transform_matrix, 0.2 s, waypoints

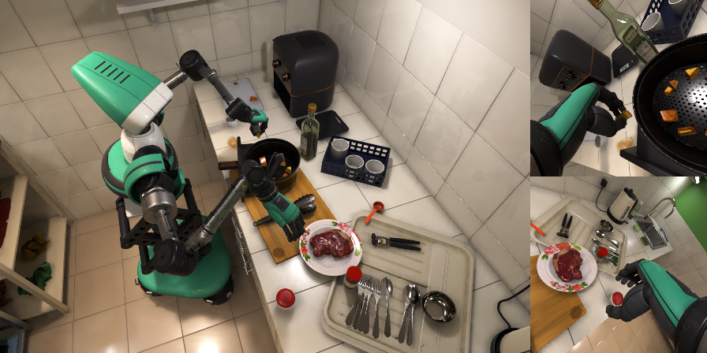R 391 -532 262, -1 0 -100, 55 -84 0, 54, tips 15 12 124, 21 81 126, 4 81 126, -12 82 122, -27 84 109. L 481 -24 171, -7 19 -98, -95 -30 1, 8, tips 15 -34 124, 24 -57 125, 6 -57 125, -10 -43 56, -22 -42 51. Base. Camera 171 -998 1123, 20 60 -77, 93 -36 -4
right matrix: 0.837 0.548 -0.007 0.391 0.548 -0.837 0.000 -0.532 -0.006 -0.004 -1.000 0.262; gripper: 0.054; thumb: 0.015 0.012 0.124; index: 0.021 0.081 0.126; middle: 0.004 0.081 0.126; ring: -0.012 0.082 0.122; little: -0.027 0.084 0.109
left matrix: 0.288 -0.955 -0.070 0.481 -0.936 -0.297 0.191 -0.024 -0.204 0.011 -0.979 0.171; gripper: 0.008; thumb: 0.015 -0.034 0.124; index: 0.024 -0.057 0.125; middle: 0.006 -0.057 0.125; ring: -0.010 -0.043 0.056; little: -0.022 -0.042 0.051
base: 0.000 0.000 0.000

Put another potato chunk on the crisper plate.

right matrix: 0.837 0.548 -0.007 0.391 0.548 -0.837 0.001 -0.532 -0.005 -0.005 -1.000 0.263
left matrix: 0.320 -0.944 -0.078 0.470 -0.921 -0.329 0.208 -0.080 -0.222 0.005 -0.975 0.173; gripper: 0.000; thumb: 0.017 -0.046 0.121; index: 0.023 -0.052 0.123; middle: 0.006 -0.051 0.122; ring: -0.010 -0.044 0.056; little: -0.021 -0.041 0.052
